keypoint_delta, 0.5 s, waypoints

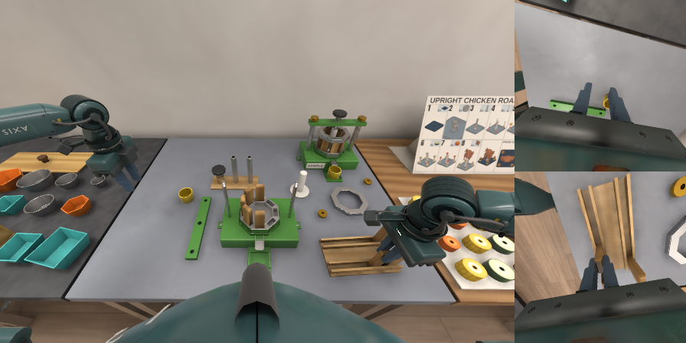R 308 446 188, 0 100 0, -6 0 100, 11. L -355 379 363, 0 100 0, 1 0 100, 31. Base. Head 0 43. Camera 530, 0 68 73, 100 0 0

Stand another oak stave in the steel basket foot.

R498475504499500511501500489 B500500500
